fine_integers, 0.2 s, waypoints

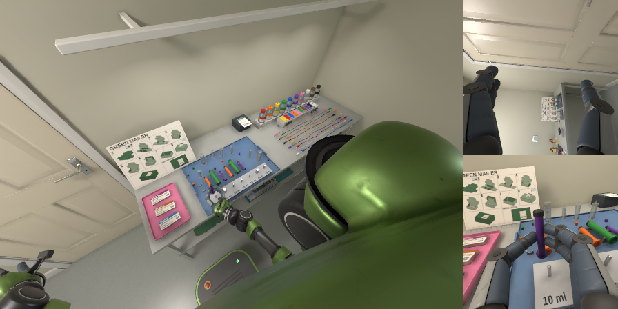R 462 -157 120, 99 -11 -10, -11 -99 0, 7, tips 0 -13 144, 12 11 146, -12 11 146. L 467 483 388, 83 56 0, 0 0 -100, 126, tips 0 75 145, 12 -74 147, -12 -74 147. Base. Head -33 52. Camera 94 -41 899, 52 -34 -78, -55 -84 0
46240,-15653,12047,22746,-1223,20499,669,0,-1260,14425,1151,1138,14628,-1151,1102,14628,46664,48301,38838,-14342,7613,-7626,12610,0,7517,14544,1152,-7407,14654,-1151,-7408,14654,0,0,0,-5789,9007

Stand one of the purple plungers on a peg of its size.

44972,-16496,11647,21624,-1323,21524,0,0,409,13649,1151,-208,14058,-1152,-230,14051,46723,48339,38805,-14372,7719,-7540,12610,0,7519,14542,1151,-7410,14652,-1152,-7410,14652,10,39,1,-5786,9007
